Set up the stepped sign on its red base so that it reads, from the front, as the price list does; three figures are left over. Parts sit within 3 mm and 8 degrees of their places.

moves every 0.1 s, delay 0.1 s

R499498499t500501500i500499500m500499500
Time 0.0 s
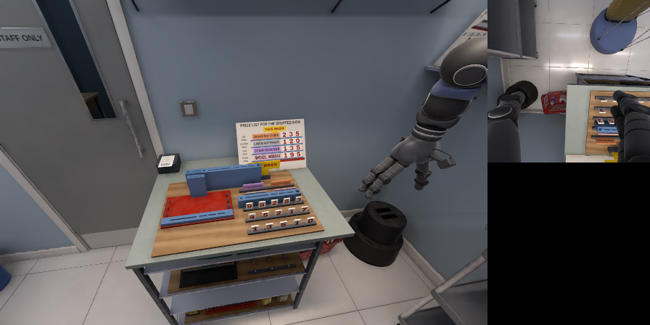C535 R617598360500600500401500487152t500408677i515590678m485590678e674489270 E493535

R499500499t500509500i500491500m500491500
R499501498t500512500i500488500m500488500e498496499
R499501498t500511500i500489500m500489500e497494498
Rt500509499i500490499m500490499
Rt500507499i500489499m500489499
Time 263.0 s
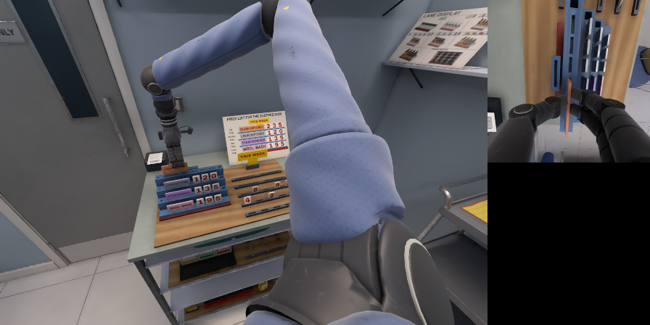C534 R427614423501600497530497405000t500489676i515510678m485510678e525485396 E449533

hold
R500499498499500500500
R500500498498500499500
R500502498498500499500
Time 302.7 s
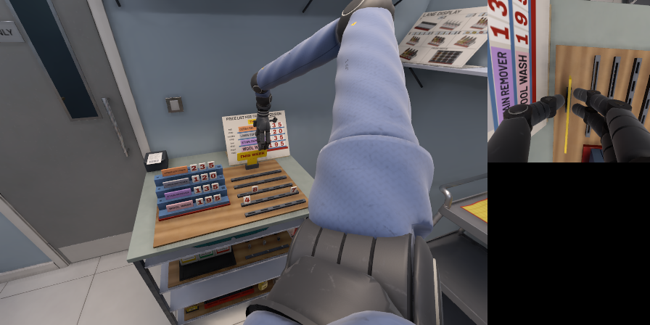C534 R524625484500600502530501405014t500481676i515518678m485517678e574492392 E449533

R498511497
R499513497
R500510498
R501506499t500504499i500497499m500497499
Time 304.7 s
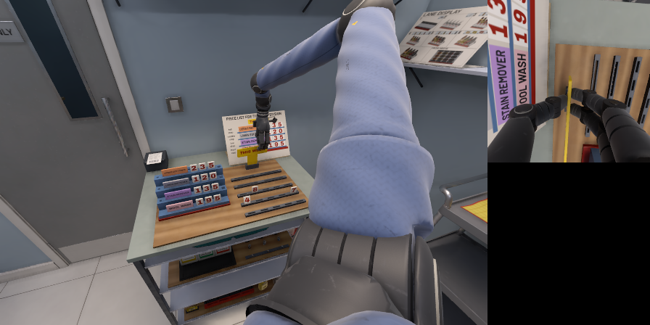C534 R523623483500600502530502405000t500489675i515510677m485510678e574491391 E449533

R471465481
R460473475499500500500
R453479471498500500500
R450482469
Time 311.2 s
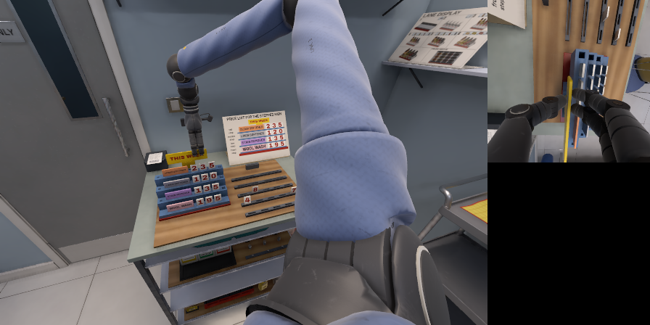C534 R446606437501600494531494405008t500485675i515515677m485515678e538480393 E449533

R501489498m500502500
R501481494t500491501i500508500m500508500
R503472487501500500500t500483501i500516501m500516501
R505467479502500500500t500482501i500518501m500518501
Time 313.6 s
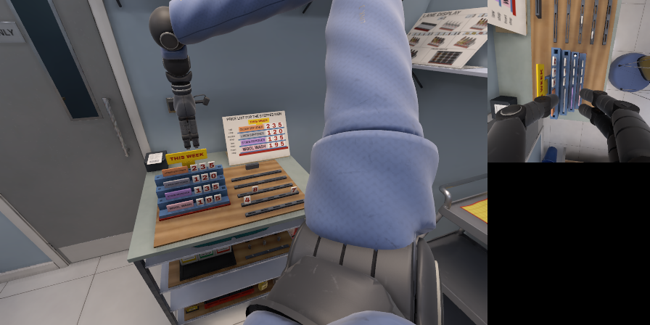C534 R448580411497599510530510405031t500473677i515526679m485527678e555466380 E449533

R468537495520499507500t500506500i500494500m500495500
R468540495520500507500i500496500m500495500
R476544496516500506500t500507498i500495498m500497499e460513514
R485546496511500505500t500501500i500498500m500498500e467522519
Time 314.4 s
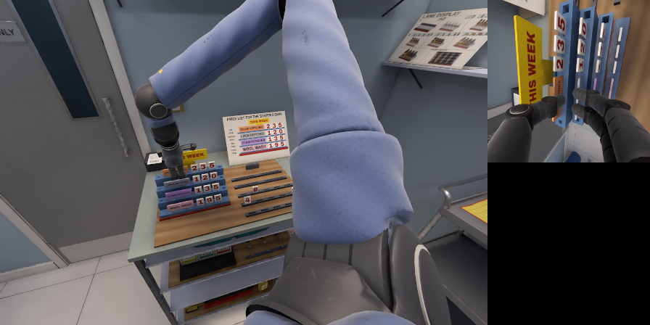C534 R431615411486588545527547416012t500482677i515517678m485517678e531479392 E449533

R500507497e501515509
Re501509505
R500499498
hold
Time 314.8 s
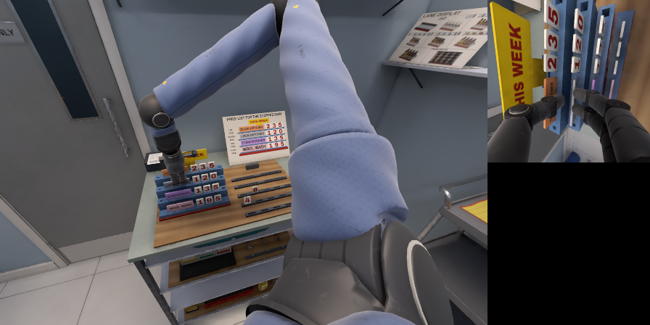C534 R431620411485588545527548416012t500482677i515517678m485517678e530485396 E449533

hold
hold
hold
R499503500
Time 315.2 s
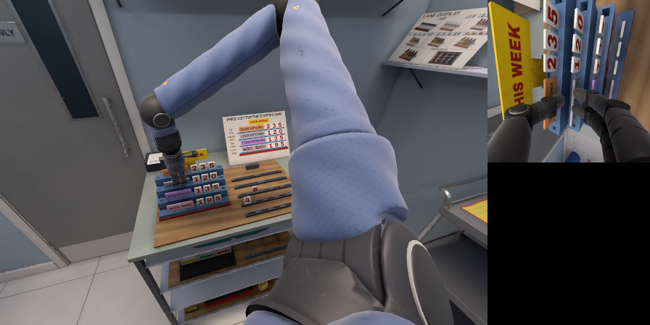C534 R431621411485588545527547416012t500482677i515517678m485517678e530485396 E449533

R499508501501501499500
R499507501
R499502501
R500499502
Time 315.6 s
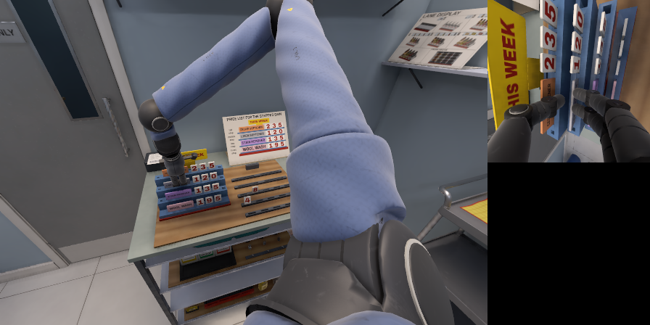C534 R430624412486588546527548416012t500482677i515517678m485517678e528486397 E449533

R499499503
R499498503
R499498502
R499498500
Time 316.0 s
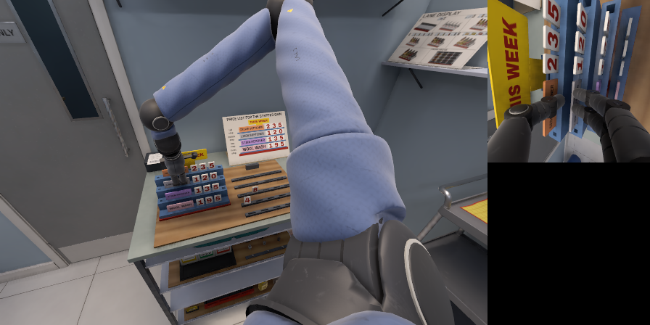C534 R430624414486588546527548416012t500482677i515517678m485517678e528487397 E449533

R499497499
R500491497
R501482496
R501469495e515492495
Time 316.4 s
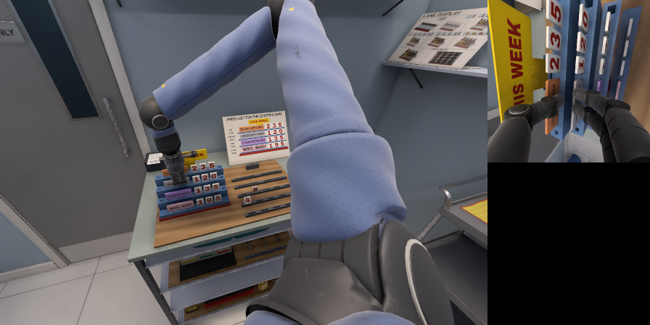C534 R430622413486588546527548416012t500482677i515517678m485517678e528486397 E449533

R502459493t500496500i500504500m500504500
R505454493498500499500t500488500i500513500m500512500
R509454495495500498500t500482500i500519500m500518500
R516457497490500497500
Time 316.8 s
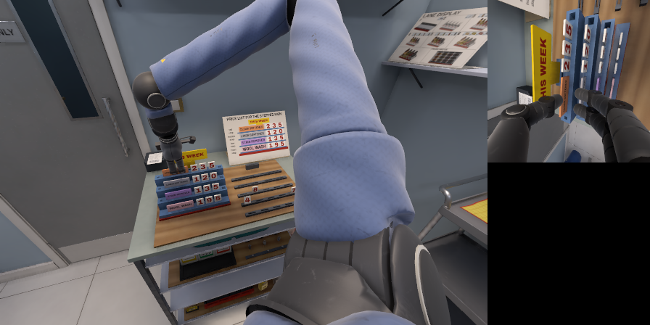C534 R432604412486589544527546415026t500475677i515523679m485523678e536479392 E449533

R523460500485500495500e539501497
R527462501482500494500m500504500
R529464502481500493500
R528466501482500493500e517488488
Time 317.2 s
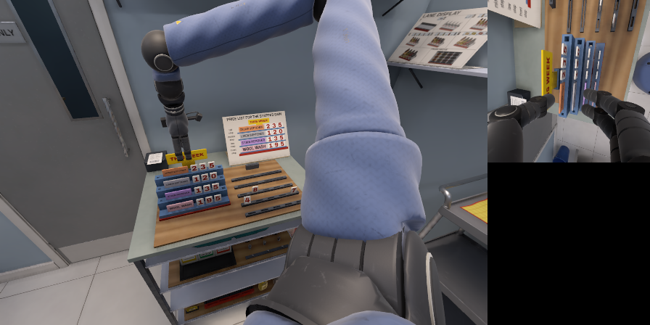C534 R442588411492597523530525408049t500463677i515536679m485535678e552477389 E449533

R525468501483501494500e509483485
R518474500487501495500e503487489
R511483500492500497500e498489492
R505493500e495488492
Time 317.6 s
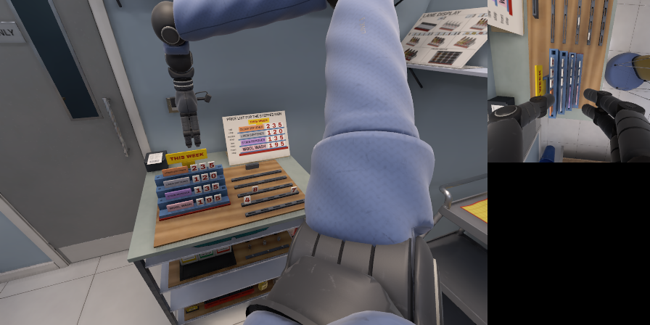C534 R451576411499600502530502405050t500463677i515536679m485535678e558472384 E449533

Re494490493
R501500498
hold
hold
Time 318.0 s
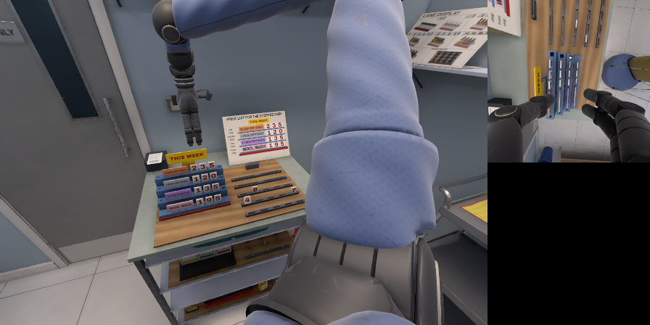C534 R452576412500600500530500405050t500463677i515536679m485535678e557467381 E449533

hold
hold
hold
hold
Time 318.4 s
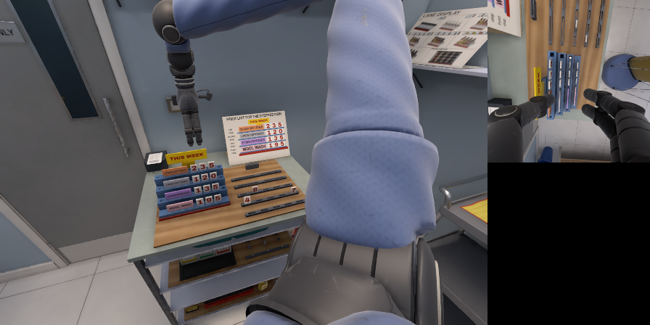C534 R452576412500600500530500405050t500463677i515536679m485535678e557467381 E449533

hold
hold
hold
hold
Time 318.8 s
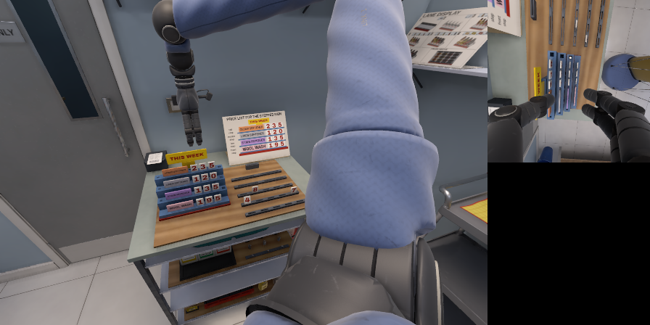C534 R452576412500600500530500405050t500463677i515536679m485535678e557467381 E449533

done
